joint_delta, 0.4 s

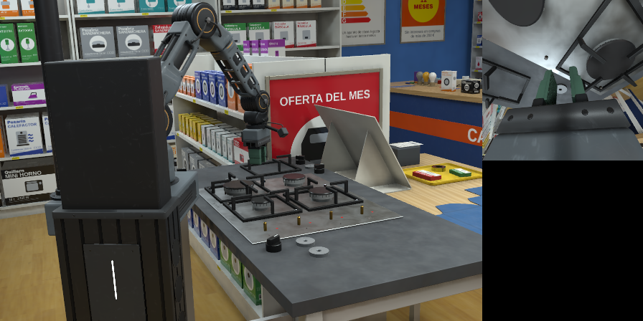R joints 35 32 110 -1 38 73, 413 -247 91, -1 0 -100, -95 31 1, 25. Torso joints 574. Base. Camera -1248 -454 470, 96 15 -22, 14 -99 -5

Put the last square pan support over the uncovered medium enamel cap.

R423627262505609271500 B500500500
